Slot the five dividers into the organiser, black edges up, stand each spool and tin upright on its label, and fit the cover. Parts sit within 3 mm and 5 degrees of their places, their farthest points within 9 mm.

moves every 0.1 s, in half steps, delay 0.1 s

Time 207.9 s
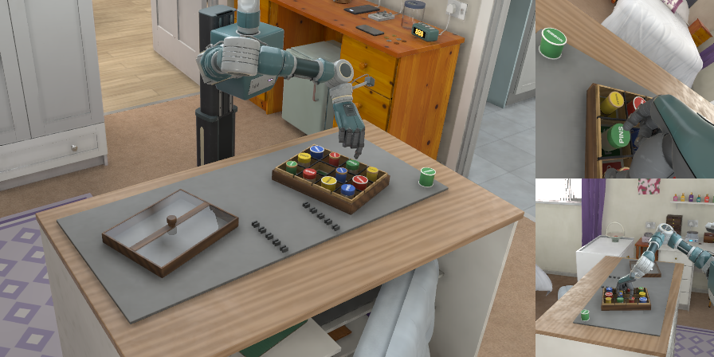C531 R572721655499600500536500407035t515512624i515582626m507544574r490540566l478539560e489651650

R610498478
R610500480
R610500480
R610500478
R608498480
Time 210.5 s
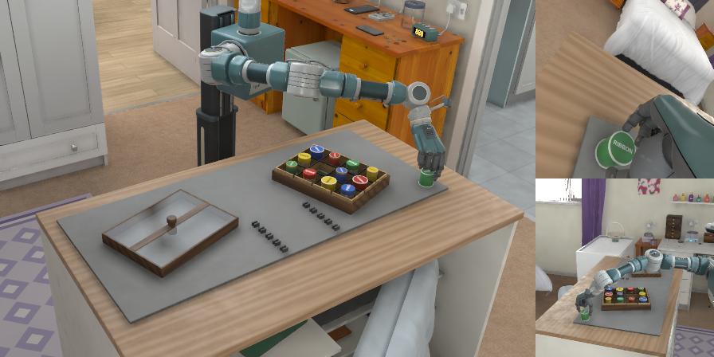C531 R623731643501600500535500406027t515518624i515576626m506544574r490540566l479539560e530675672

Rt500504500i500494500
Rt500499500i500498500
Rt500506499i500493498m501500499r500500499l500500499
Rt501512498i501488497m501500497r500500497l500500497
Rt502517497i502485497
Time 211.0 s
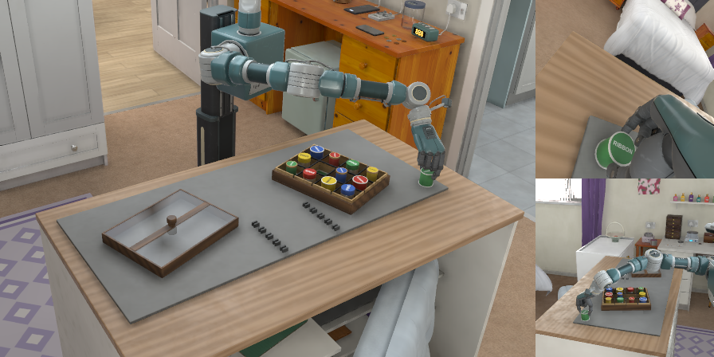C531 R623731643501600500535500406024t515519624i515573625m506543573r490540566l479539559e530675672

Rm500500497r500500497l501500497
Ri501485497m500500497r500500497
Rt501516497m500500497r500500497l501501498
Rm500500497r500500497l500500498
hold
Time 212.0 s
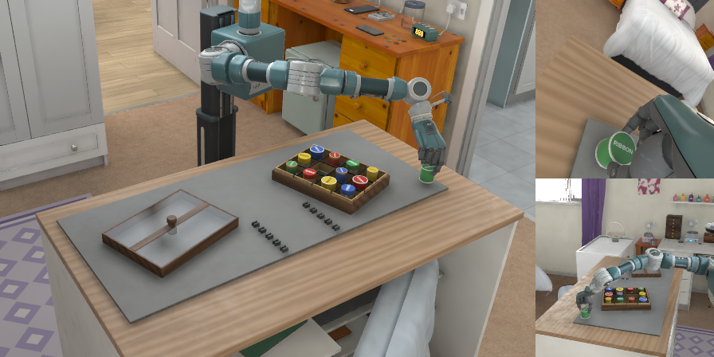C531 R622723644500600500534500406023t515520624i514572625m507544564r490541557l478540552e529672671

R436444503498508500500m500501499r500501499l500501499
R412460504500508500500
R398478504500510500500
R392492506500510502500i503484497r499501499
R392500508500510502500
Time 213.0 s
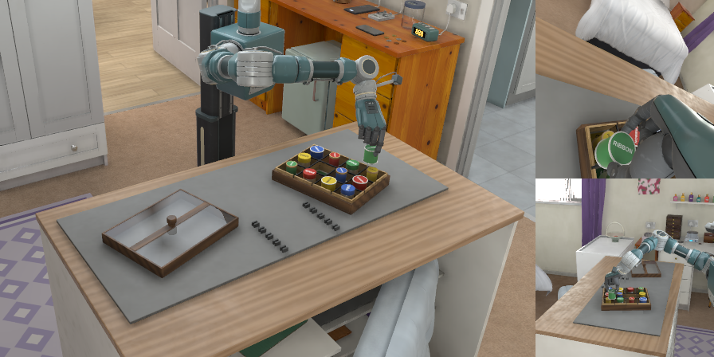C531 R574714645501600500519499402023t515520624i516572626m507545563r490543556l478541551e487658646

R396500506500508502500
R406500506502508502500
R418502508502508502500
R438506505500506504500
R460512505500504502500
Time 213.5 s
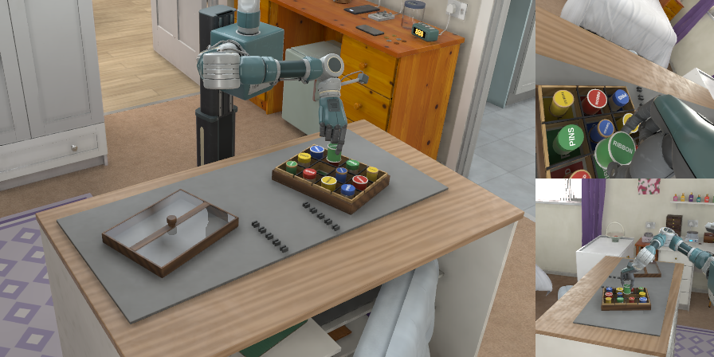C531 R550714646501600500512499401023t515520624i516572626m507545563r490543556l478541551e469659642

R480512504
hold
hold
R500500502500500502500
hold
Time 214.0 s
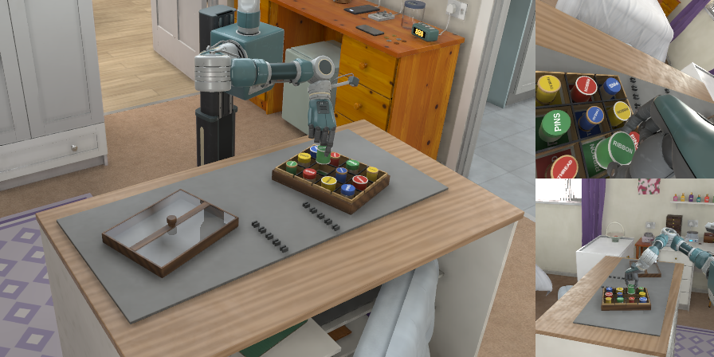C531 R546716647500600500511500401023t515520624i516572626m507545563r490543556l478541551e467660642

hold
R500498504
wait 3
R500512500
R500526498
R500538500
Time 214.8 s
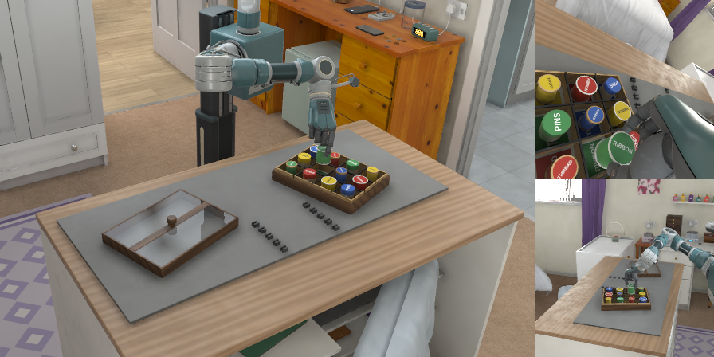C531 R546718646500600500511500401023t515520624i516572626m507545563r490543556l478541551e467661641

R500540502
R500536504e500510496
R500528504
R498522504
R500516502t501512498i501489498
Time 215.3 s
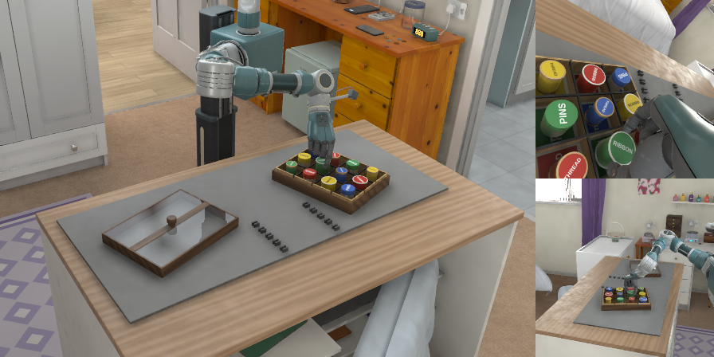C531 R546728646500600500511500401023t515520624i516572626m507545563r490543556l478541551e468664640

Rt500504499i500496499
R500500502t500499500i500501500
Rt500499500i500501500
Rt500498500i500501500
Rt500498500i500502500
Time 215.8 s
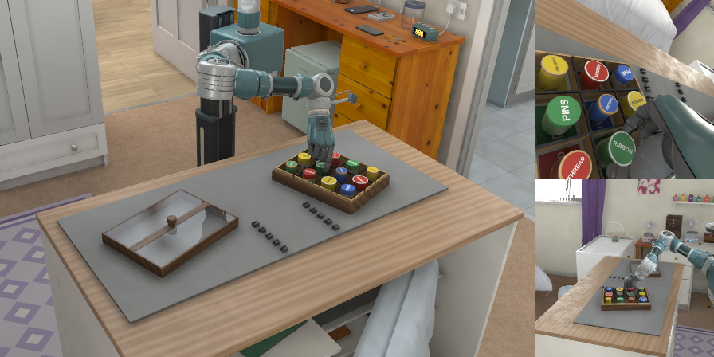C531 R546729646500600500511500401026t515518624i515574626m507545563r490543556l478541551e469664640

Rt500497500i500503500
Rt500498500i500503500m500499502r500499502l500499501
Rt500499500m500499506r500499504l500499504
Rm500498507r500498507l500499503
Rm500500506l501499505
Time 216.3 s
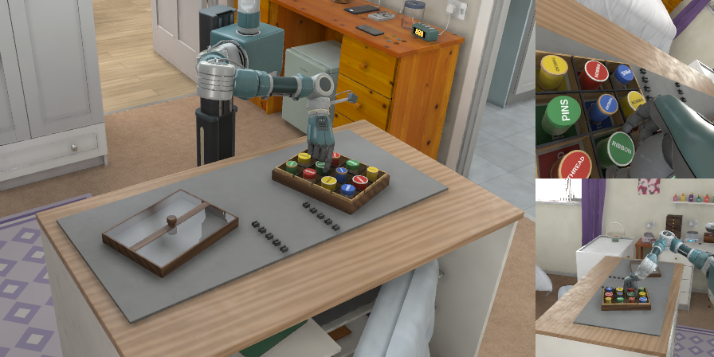C531 R546729646500600500511500401030t515515624i515578626m507543567r490541559l478540553e468664640

Rm500501505r500500504l501500503
Rt501501500m500501504r500500502l500501503
Rr500500502l500500502
Rr500500502
hold
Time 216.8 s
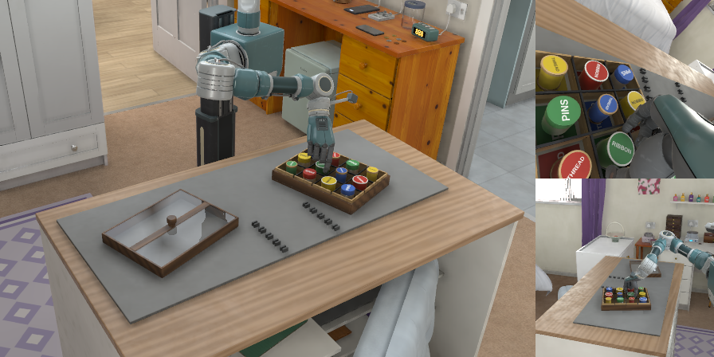C531 R546729646500600500511500401030t515516624i515578626m507544574r490540566l478540559e468664640

Rl501499501
R500498504
R500490504
R500478504
R500468502
R500462502
R500464504
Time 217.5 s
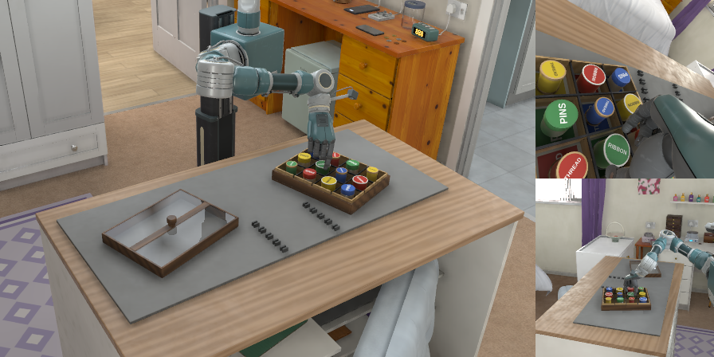C531 R546724646500600500511500401030t515516624i515578626m507544574r490540566l479539559e468662641

R500470502
R500482502
hold
hold
hold
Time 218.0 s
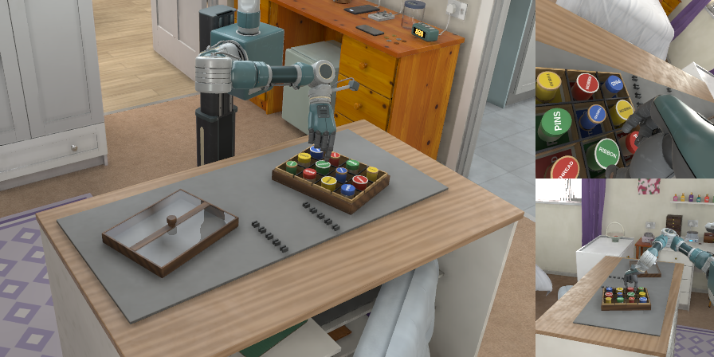C531 R546719646500600500511500401030t515516624i515578626m507544574r490540566l479539559e467661641

Rt500499500i500502500m500500501
Rt500493501i501509501m499501512
Rt500483501i504515501m498510532
Rt500477499i507522499m499539546
Rt500480497i506519497m501559535
Rt500488498i504511498m502543516
Rm501524501
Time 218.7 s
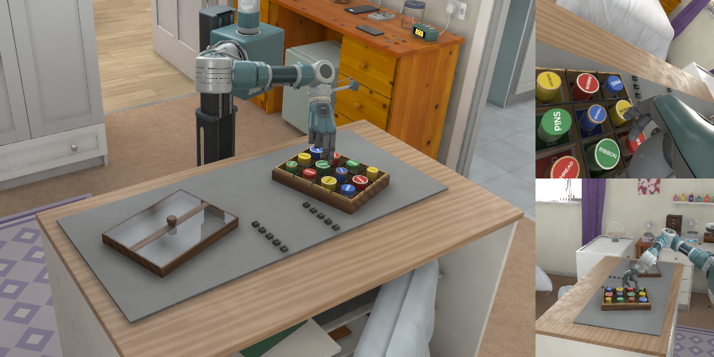C531 R546719646500600500511500401092t515491623i522604625m506591626r490540566l479539559e467661641

Rm500510499
hold
R490498496500504500500t500505501i500491501m500492500
R474498485500510500500t500511501i500486501m500487500
R453500471500516500500t500515501i500487500m500488500
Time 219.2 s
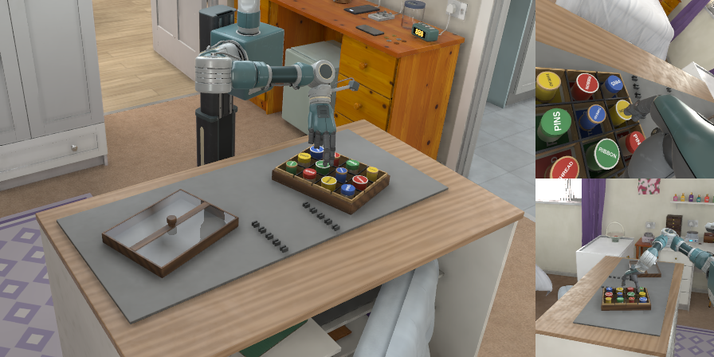C531 R545719645500600500509500400093t515491624i523599625m506600625r490540566l479539559e465661641

R437500459500522500500t500513500i500488500m500488500
R425500450500528500500t500512500i500488500m500488500
R417500442500532500500t500513500i500487500m500488500e426514504
R411502438500532500500t500513500i500488500m500488500
R409500438498534502500t500511500i500490500m500488500
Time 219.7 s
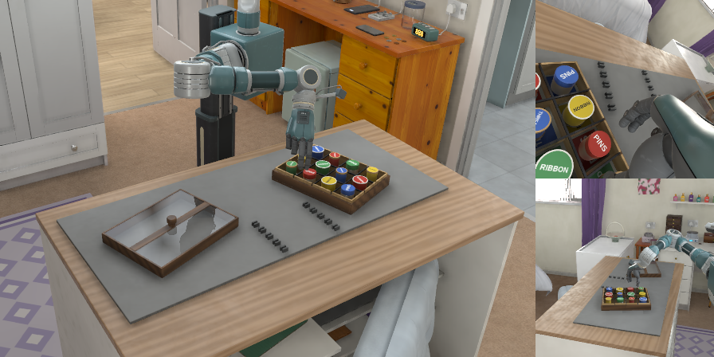C531 R526719631500600501485501401051t515513624i523578625m506580625r490540566l479539559e447665641

R407500438498534502500t500509500i500495500m500495500
R409500436500534500500t500502500i500497500m500496500
R409500436500534500500t500503500
R409500436498534502500i500498500
R409500436498534502500t500508499i500495499m500496499r500500498l500500499
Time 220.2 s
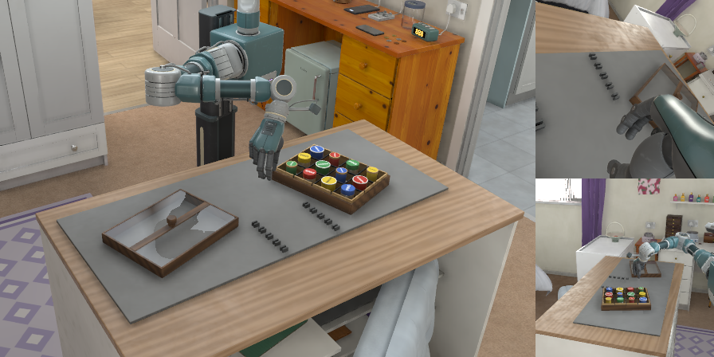C531 R499720612500600501453500412032t515523624i523570625m506570625r490540566l479539559e429674645

R409500436498534500500t500502500i500499500m500499500r500499500l500500501
R409500438500534500500t500499500i500501500r500500501l500500501
R409502438500534500500
R409500436498534502500
R409500436498534502500m500501500
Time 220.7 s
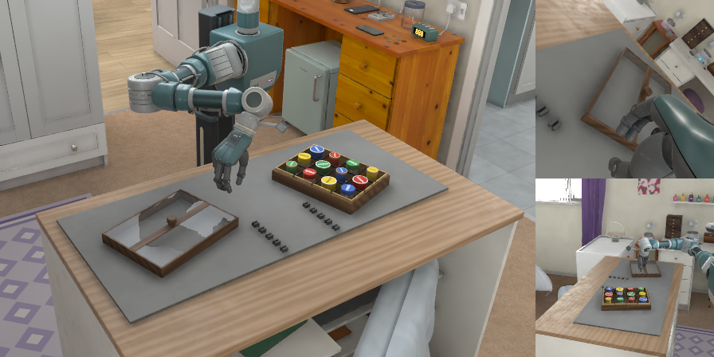C531 R477720596500600501430501429029t515524624i523569625m506569625r490540566l479539560e419680649

R411500438498534502500e488502508
R411500438498534500500
R417498442498532500500
R425500450498528500500
R441500459498522502500
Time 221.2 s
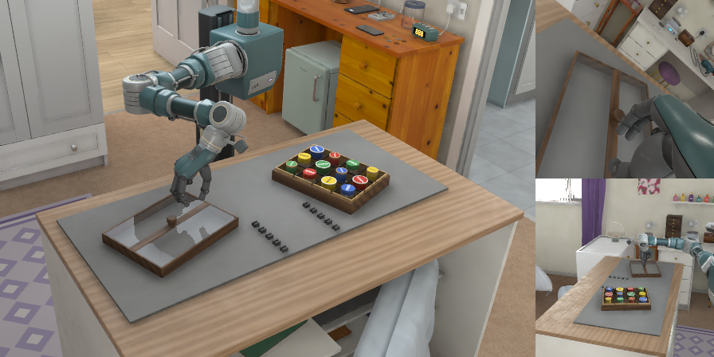C531 R454721580500600501412501453030t515524624i523569625m506570625r490540566l479539560e418680650

R455502471498516502500
R472502483498510502500
hold
hold
hold
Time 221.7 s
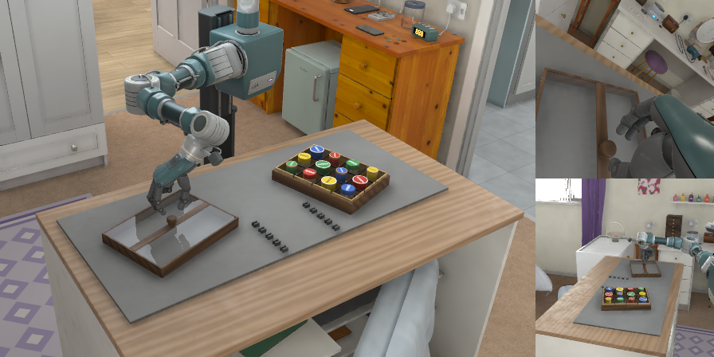C531 R445722573500600500407500462030t515524624i523569625m506570625r490540566l479539560e419680650

hold
hold
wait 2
R502516498500502498500
R504532496
R502536498
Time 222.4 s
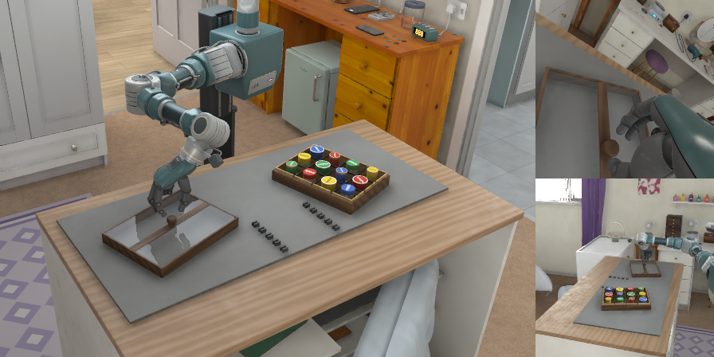C531 R446725573500600500407500463030t515524624i523569625m506570625r490540566l479539560e420680649

R500528502
R500516504
R500504504
hold
Rt500502500i500498500m500497500
Rt500505500i500496500m500495500
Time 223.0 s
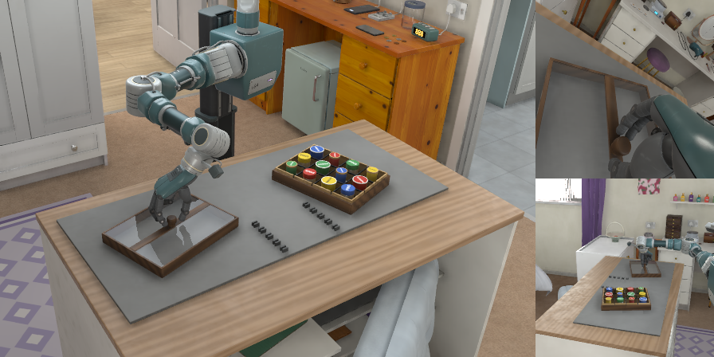C531 R446729572500600500407500463030t515524624i523569625m506570625r490540566l479539560e419681649

hold
Rt500504500i500496500m500495500
Rt500504500i500496500m500495500
Ri500496500m501500500
Rt500499500i500496500m500501500
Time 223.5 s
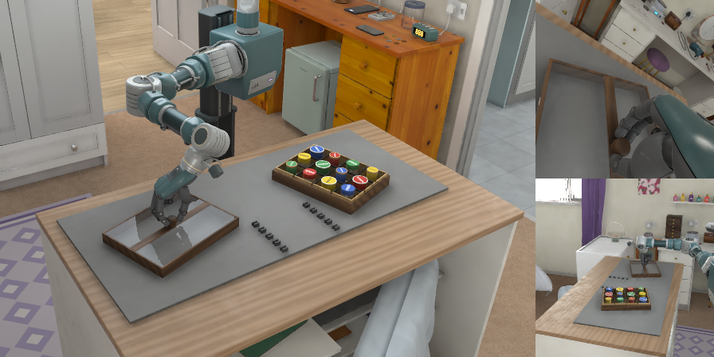C531 R446729572500600500407500463019t515529625i523563625m506564626r490540566l479539560e419681649

Rt500504499i500499500m500496499r500500499l500500499
Rt501512496i499496498m500492497r500500497l501500497
hold
Rt501514496i499495498r500500497l501501497
Rt501514496i499494498m499493497r500500497l501500497
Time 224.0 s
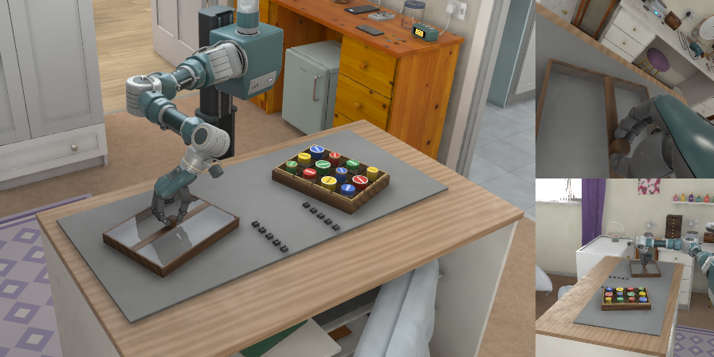C531 R446729572500600500407500463017t516531624i523562625m507563625r490540563l479539557e419681649

Rr500500497l500500498
Rt501515496r500500497l500500498
Rr500501497l500500498
R500494504t501515495i499493498m500492497l500501498
R500480504t501516495r500501498l500501498
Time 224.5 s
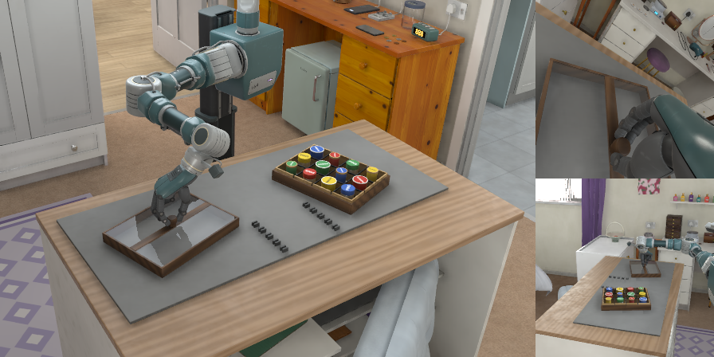C531 R446729572500600500407500463016t515531624i523562625m506563625r490541559l479540553e419681649

R500462502r500501498
R500442504m500491497l500501499
R504430506t501517494i499492497r500501499l500501499
R522434518500490500500t501519494i499491498m499490496
R543450531500478500500i499491497r499501499
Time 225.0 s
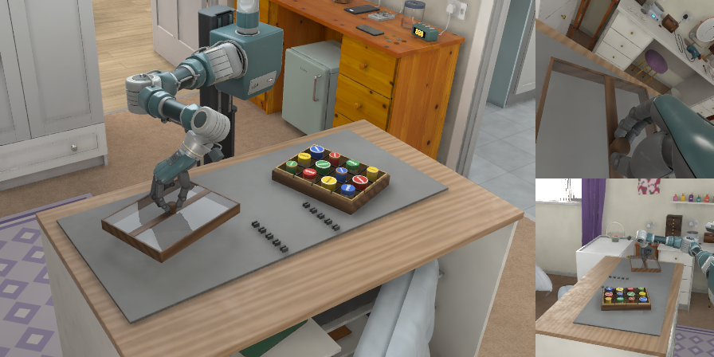C531 R449714574501600500409501459016t516532624i524562625m506563626r490542557l478541551e420679649

R565470547500468500500
R581484556500464500500e496492504
R589492560500464500500
R589496562500464500500
R589500562500462500500
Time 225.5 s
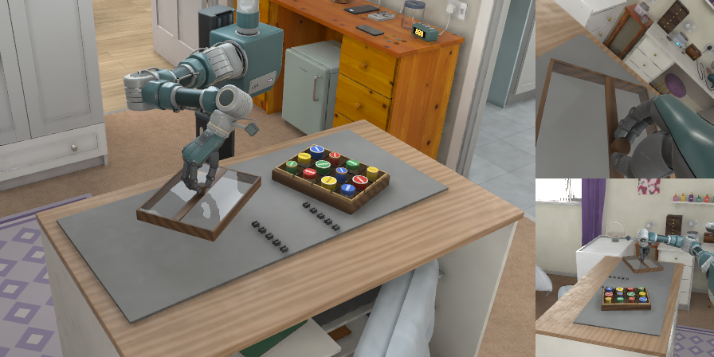C531 R468712587500600500425500434015t515532624i524562625m505563626r489543556l478542551e419677649

R589498560500462498500
R589498560500462498500
R587498560500464500500
R589496562502464500500
R589496560502462500500e530474489
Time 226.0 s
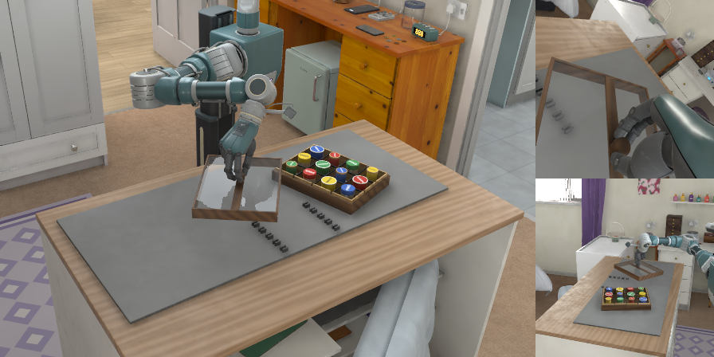C531 R494712604500600500454500411015t515532624i524561625m505563626r489543556l478542551e425674647

R587498560500462500500
R587498560500464498500
R589498562500464498500
R589496562500462500500
R587496560500462500500
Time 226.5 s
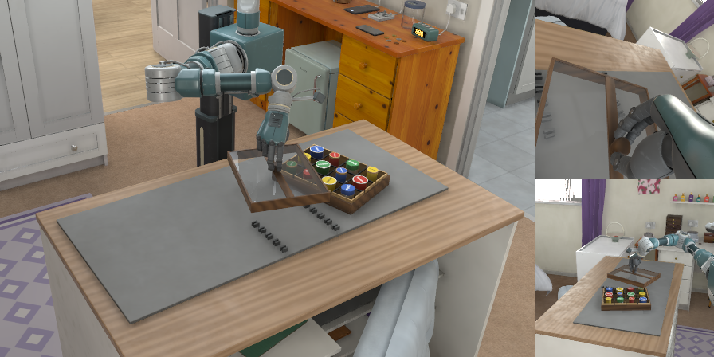C531 R516712617500600499484499401015t515532624i524561625m505563626r489543556l478542551e437668643

R587496560500464498500
R587498560500464498500e556476493
R587498560500462500500e558476495
R587498560500462500500e560480497
R583498558500464500500e560486499
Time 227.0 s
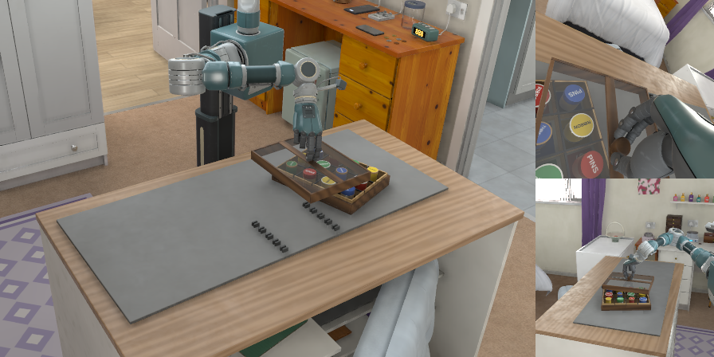C531 R539712632500600499518499402015t515532624i524561625m505563626r489543556l478542551e453661641

R573498550500470498500m501489495e552488501
R559502541500476498500
R537512527500484498500
R516520514
R502514506500498500500
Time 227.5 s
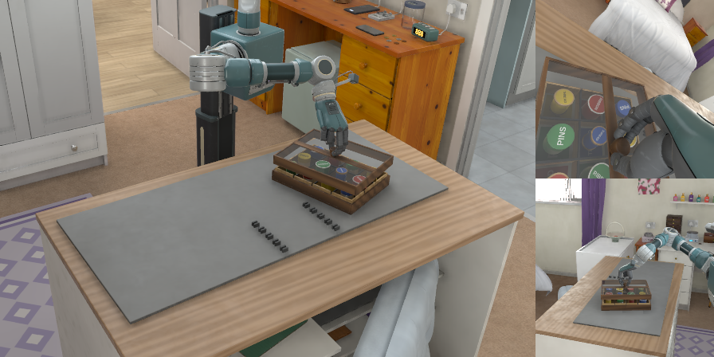C531 R553715641501600499536499407016t515531624i524561625m507563625r489543556l478542551e463660641

hold
hold
hold
R500498502
hold
hold
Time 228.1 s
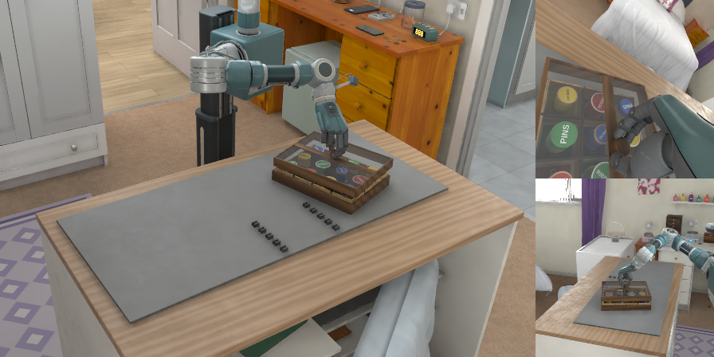C531 R553715641500600499536499407016t515531624i524561625m507563625r489543556l478542551e463661641

hold
R500500504500502502500
R498502506500504504500
R498506508498504504500
R498508506
R500510504
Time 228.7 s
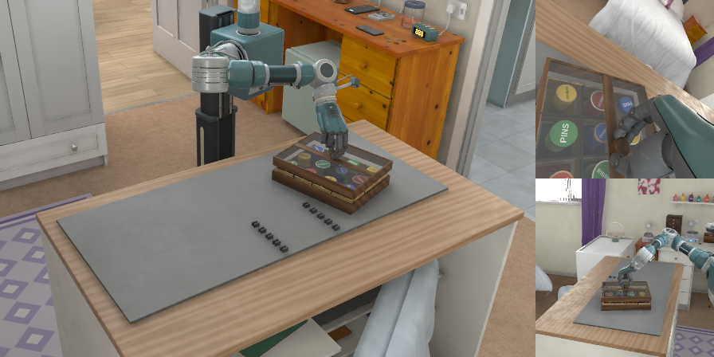C531 R552716641498600499534499406016t515531624i524561625m507563625r489543556l478542551e465660641

R500508502
R500506504
R500504504
R500502504t503519493m499489495
R500502504
